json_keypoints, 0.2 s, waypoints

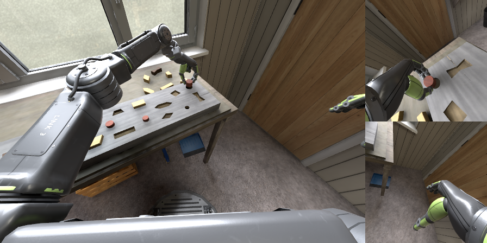R 279 -471 160, 1 0 -100, 99 -16 1, 96, tips 15 -12 123, 21 106 124, 4 106 125, -13 107 122, -28 104 102. L 631 -58 81, -6 -4 -100, -40 91 -2, 25, tips 15 -26 124, 24 -68 125, 7 -65 125, -10 -42 56, -22 -42 51. Base. Head -2 51. Camera 97 -6 425, 63 -2 -78, -4 -100 0
{"right": {"points": [278.2, -471.2, 279.8, 222.0, -461.3, 159.3, 336.4, -480.2, 160.2], "thumb": [14.9, -12.1, 123.1], "index": [21.1, 105.7, 124.2], "middle": [4.0, 106.3, 125.3], "ring": [-12.5, 106.7, 121.6], "little": [-28.1, 104.4, 102.2]}, "left": {"points": [638.4, -52.3, 201.0, 622.3, -36.9, 80.9, 640.6, -78.3, 81.7], "thumb": [14.8, -26.4, 123.7], "index": [24.2, -68.1, 125.4], "middle": [6.5, -65.3, 124.6], "ring": [-10.4, -42.4, 55.9], "little": [-21.7, -41.5, 51.3]}, "base": [0.0, 0.0, 0.000], "head": [-0.041, 0.893]}

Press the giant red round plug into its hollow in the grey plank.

{"right": {"points": [278.0, -470.8, 280.1, 222.0, -460.9, 159.6, 336.5, -479.7, 160.7]}, "left": {"points": [642.5, -46.5, 200.5, 624.5, -43.9, 80.9, 644.0, -67.6, 81.4], "thumb": [17.1, -52.3, 115.0], "index": [21.7, -51.7, 120.3], "middle": [5.7, -52.5, 119.4], "ring": [-10.6, -42.7, 55.5], "little": [-21.3, -41.5, 51.3]}, "base": [0.0, -0.1, 0.000]}
